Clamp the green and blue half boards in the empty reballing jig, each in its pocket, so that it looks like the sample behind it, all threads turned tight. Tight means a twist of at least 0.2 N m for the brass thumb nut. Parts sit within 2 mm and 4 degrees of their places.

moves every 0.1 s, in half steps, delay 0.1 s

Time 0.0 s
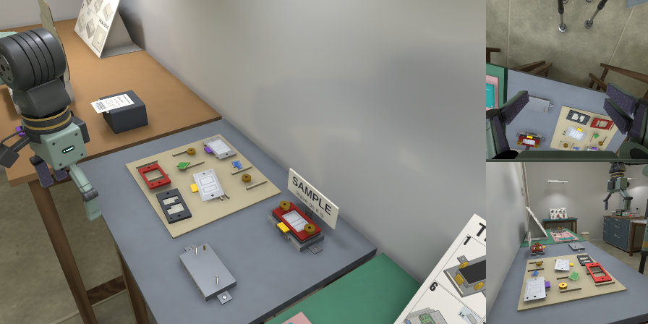C537 R431613376500600500426500567120e357577421

hold
B504499500
B515497500
B531493500
B544490500
B554488500
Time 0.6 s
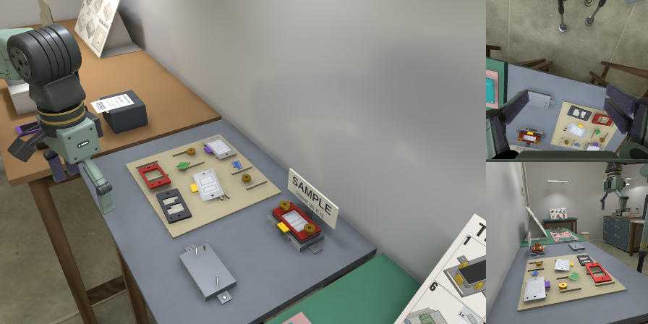C537 R438612381500600500426500567120e362577424

B556488500
B555488500
B550489500
B540491500
B526494500
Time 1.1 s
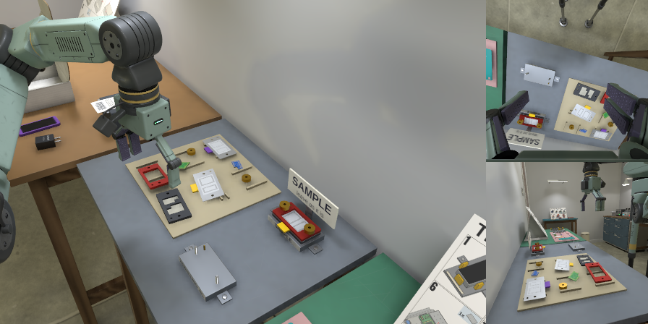C537 R462613398500600500426500567120e386577441

B511498500
hold
hold
hold
hold
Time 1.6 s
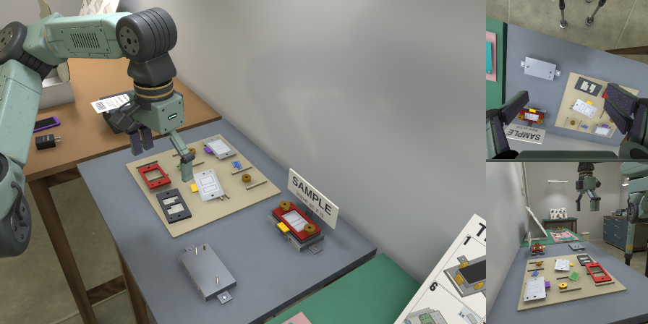C537 R466612400500600500426500567120e392577445

hold
hold
R497500516500492500460
R495502532500482500460
R491504542500460500460
R492506545500438500460
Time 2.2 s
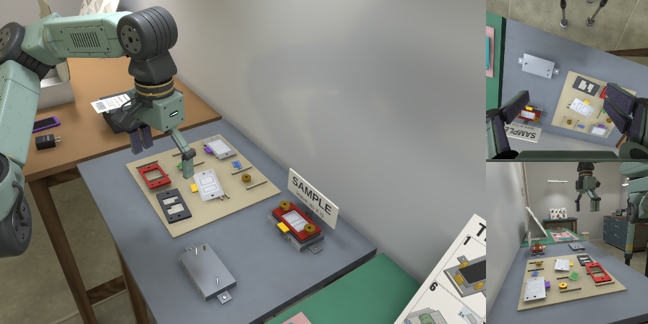C537 R465613403500600500422500563116e389577445

R494506539500426500460e466492490
R495510535500420500467e472496493
R495512532500416500500e483506499
R494514529500416500500e480502496
R496516527500414500500e486510501
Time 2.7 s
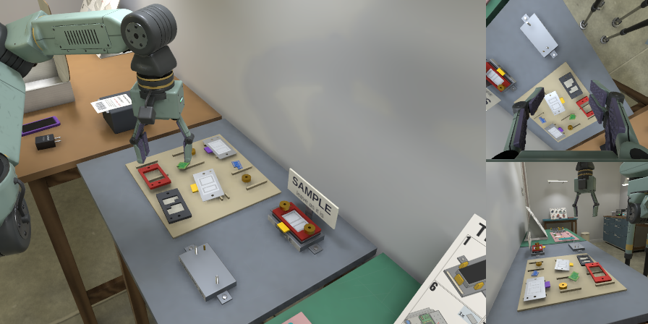C537 R464615414500600500400500501073e381576443

R495518525502416501500e483504499
R497522523500416500500e487510503
R496522520500416500500e486504499
R496524520500414500500e487512503
R496524520502414501500e487506500
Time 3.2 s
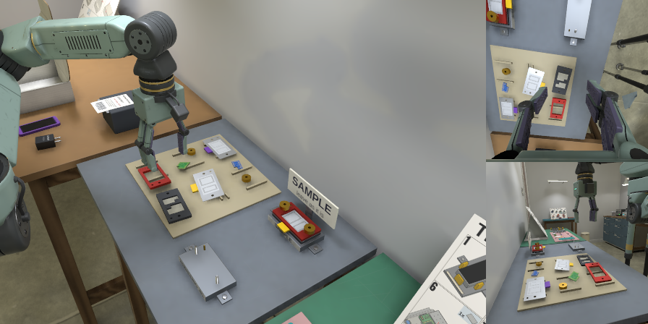C537 R463620420500600499429499429068e377578443

R498526519500416500500e490512502
R497528516500414500500e487506500
R497528513500416500500e493514505
R497528513502416501500e492510504
R498530512501416498500e496516505
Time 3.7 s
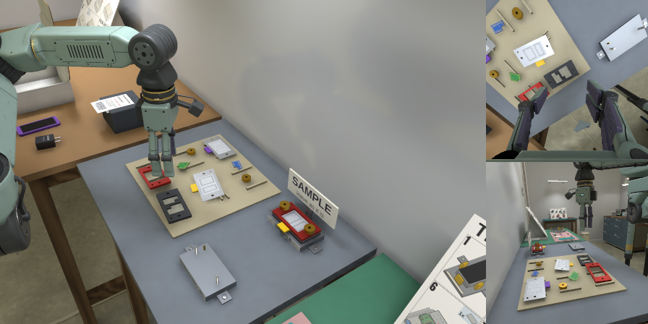C537 R462627425500600499501499400068e374580444

R498530509500416500500e493510502
R498530509500416500500e496518507
R499528507500416500500e496512505
R499530507500416500500e496520507
R498530506500414500500e496516505
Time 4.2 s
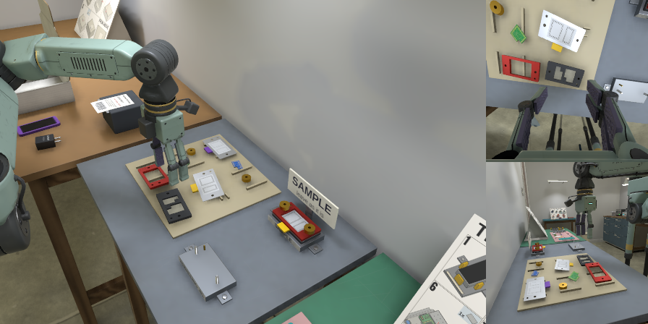C537 R461636427500600500571500429068e373584445

R499532504500416500500e496508502
R499532504500416500500e499514504
R499532504500416500500e497510503
R499536504500418500500e497496497
R499538502500430500500e499512504
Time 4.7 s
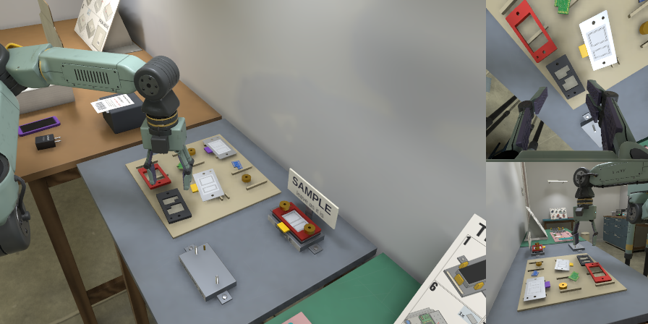C537 R461644429500600500600500501068e372588446

R499540502500444500500e500528510
R502538501500464500500e501522508
R502530501500482500500
R500514500500494500500
hold
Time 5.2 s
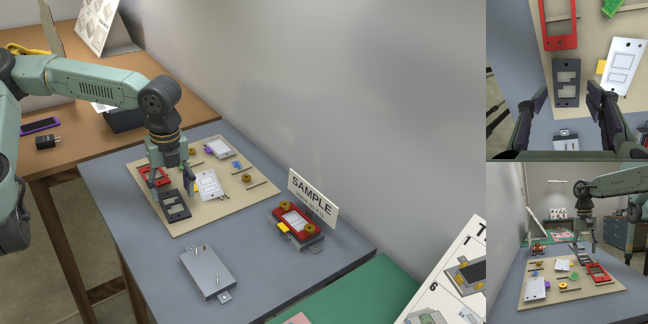C537 R461654429500600500590500543068e373591448

hold
R500500500
R500502500
R500508500
R498516499
R498524499
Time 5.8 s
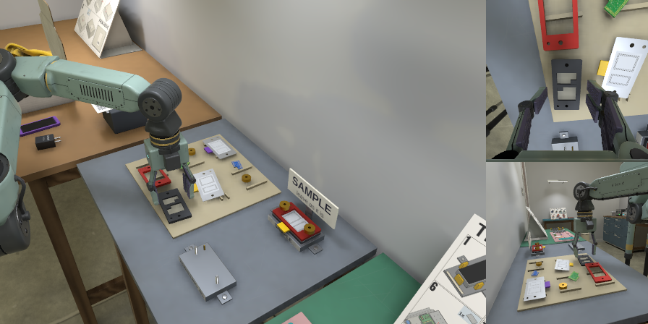C537 R461656429500600500590500544068e372591448

R500526500
R500522500
R500514500
R500508500
hold
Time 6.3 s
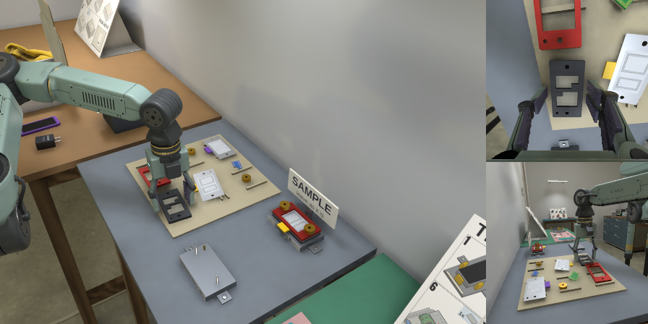C537 R461661429500600500590500544068e373594448

hold
R500498500500500500481
hold
R500500500
hold
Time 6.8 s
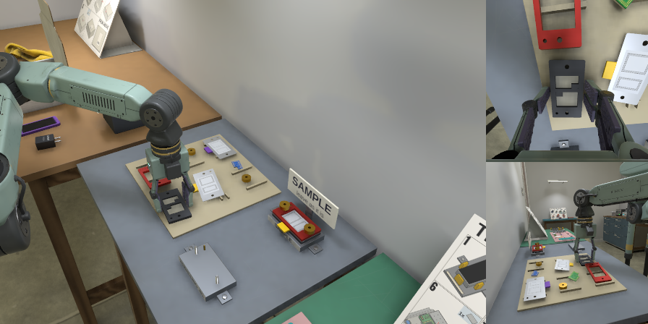C537 R461661429500600500590500544056e373594448

hold
hold
hold
R500500500500500500490
hold
hold
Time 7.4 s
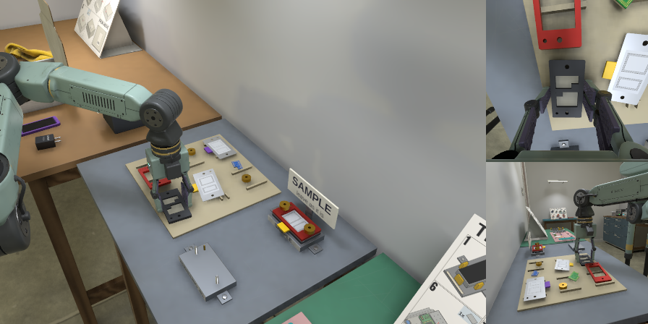C537 R461661429500600500590500544056e373594448

hold
hold
R500482500
R503462497500506500500
R505448488501526498500
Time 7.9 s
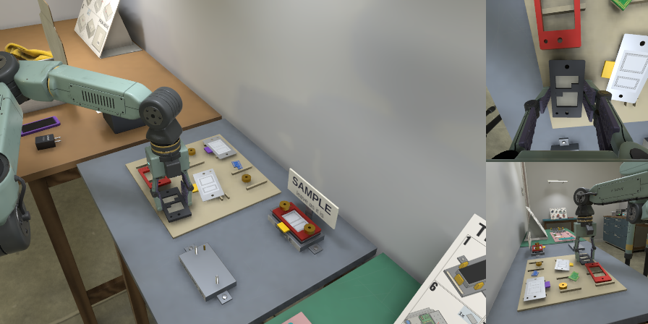C537 R461659429500600500590500543055e373593448

R511446478500546500500
R515456469500564500500e526504509
R518468466500574500500e535516514
R521480462500578500500
R519486461500578500500
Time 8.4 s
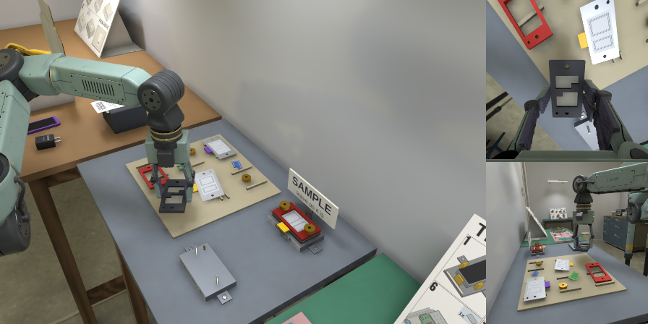C537 R464647422500600500600500493055e377592449

R520492460500580500500
R520494460500578500500
R520498460500578500500
R520498460500580500500
R522500458500580500500e554526510
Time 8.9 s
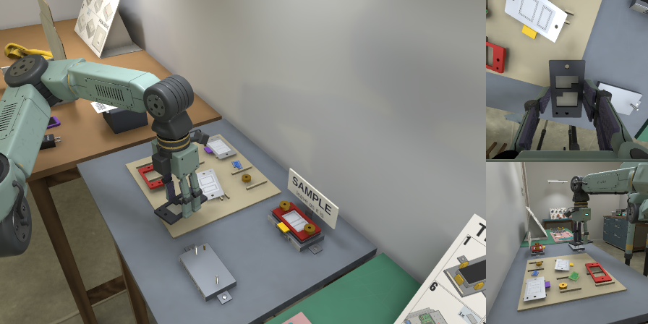C537 R470645411500600500570500428055e389596452

R520500460500576500500e552518506
R520500460500578500500e541486497
R522500458500580500500e541486497
R522500458500580500500
R520502460498580499500
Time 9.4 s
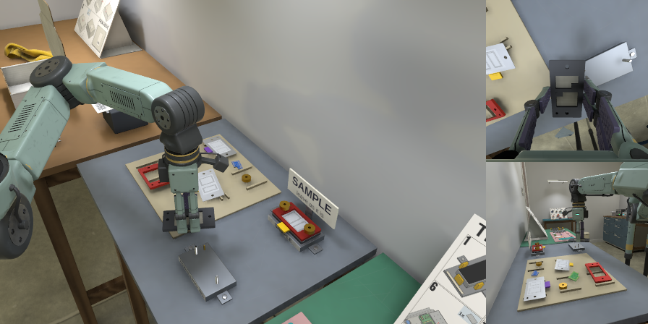C537 R475645400500600500504500400055e402597453

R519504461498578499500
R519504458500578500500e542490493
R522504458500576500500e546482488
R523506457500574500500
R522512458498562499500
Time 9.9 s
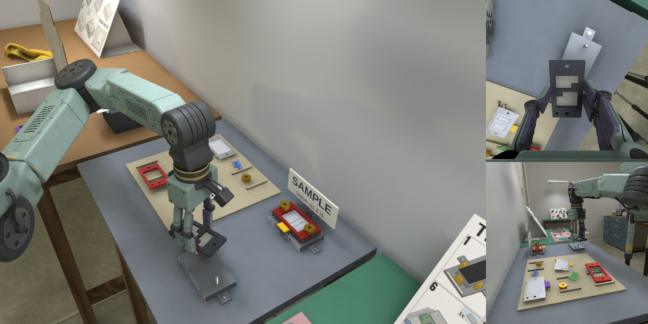C537 R481646389500600500437500422055e415598452

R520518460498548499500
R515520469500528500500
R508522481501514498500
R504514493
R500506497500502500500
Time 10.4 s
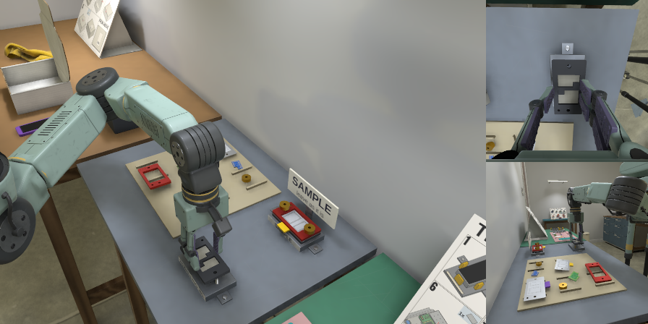C537 R484651381500600500416500445045e426602450

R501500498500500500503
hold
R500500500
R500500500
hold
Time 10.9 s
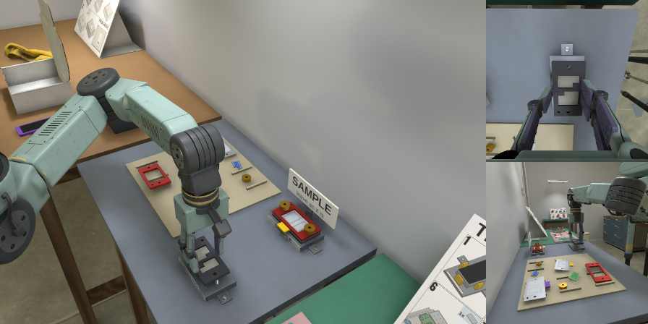C537 R485652381500600500416500445049e426602449

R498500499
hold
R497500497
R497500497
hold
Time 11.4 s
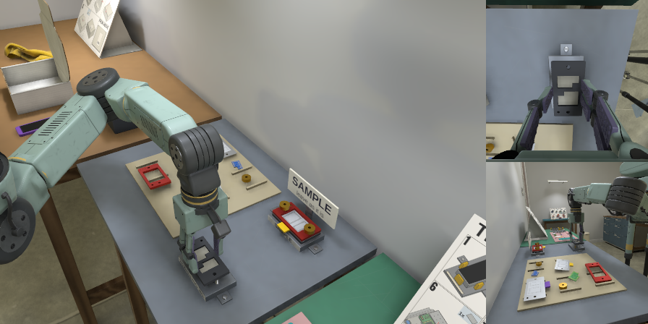C537 R484652381500600500416500445049e426602450

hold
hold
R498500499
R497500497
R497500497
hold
